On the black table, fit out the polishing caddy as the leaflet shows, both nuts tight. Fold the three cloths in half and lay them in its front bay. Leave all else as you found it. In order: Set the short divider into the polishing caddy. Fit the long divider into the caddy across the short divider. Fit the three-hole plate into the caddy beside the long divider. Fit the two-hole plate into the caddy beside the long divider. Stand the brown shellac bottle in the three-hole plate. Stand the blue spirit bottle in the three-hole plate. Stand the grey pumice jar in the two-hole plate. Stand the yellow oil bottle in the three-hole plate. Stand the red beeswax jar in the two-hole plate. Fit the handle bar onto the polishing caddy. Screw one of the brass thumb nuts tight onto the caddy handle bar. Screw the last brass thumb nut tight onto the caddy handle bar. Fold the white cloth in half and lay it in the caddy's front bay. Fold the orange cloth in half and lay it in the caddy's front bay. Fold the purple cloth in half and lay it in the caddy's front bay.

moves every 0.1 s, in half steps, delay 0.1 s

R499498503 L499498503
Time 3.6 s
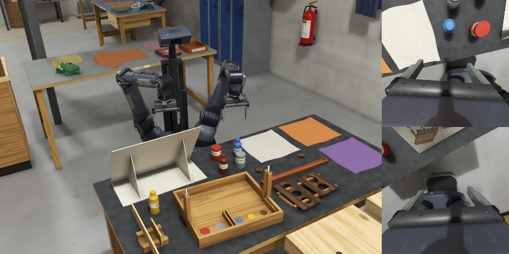C529 R463726675500600500401500488110e408680728 L551724675500600500401500488110e552682752

R497500499497500499500
R496500493
R492502486492496498500
R488504477488494495500
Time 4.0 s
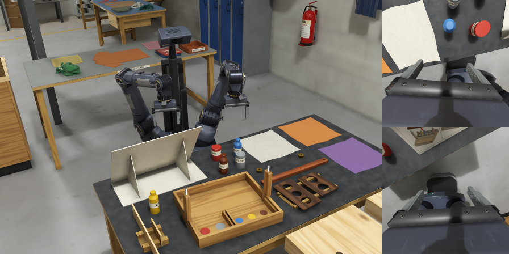C529 R463727673500600499401500488110e407680729 L551724676500600500401500488110e552682752

R482504466483492494500
R478506455477492493500
R476506447473490493500
R473508439469488491500
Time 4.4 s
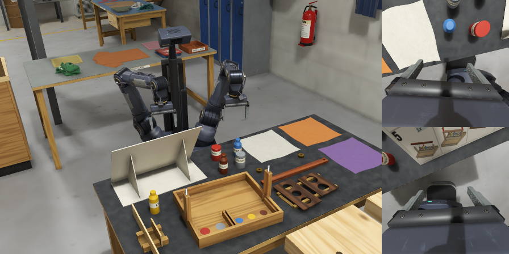C529 R458728664506598482402502480110e403680732 L551724676500600500401500488110e552682752

R472508437469488491500
R472506437469488491500
R472506437466488490500
R472506437466488490500
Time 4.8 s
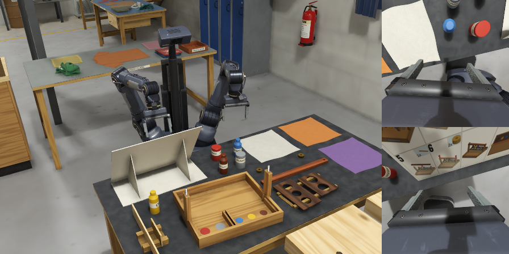C529 R453730652514592464404504472110e400681735 L551724676500600500401500488110e552682752

R473504439469488491500
R473504439469488491500
R475504443469488491500
R476504447472490491500
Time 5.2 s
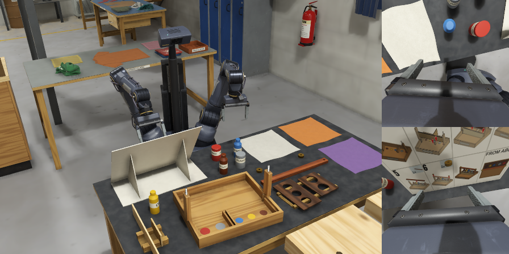C529 R447732637525579444408502462110e397681739 L551724676500600500401500488110e552682752

R480502454474492492500
R483500464480494493500
R487500475485496495500
R491500485491496496500
